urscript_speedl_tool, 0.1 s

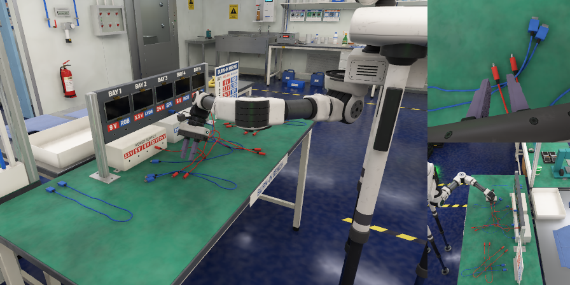R -105 511 1056, -26 87 -43, -87 -2 49, 26. Base. Camera 587, 0 39 92, 100 1 0

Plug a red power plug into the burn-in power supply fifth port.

speedl(in_tool([0.003, -0.006, 0.073, 0.15, -0.02, -0.20]), a=5)
rq_move(195)
set_base([0.000, 0.000, 0.00])
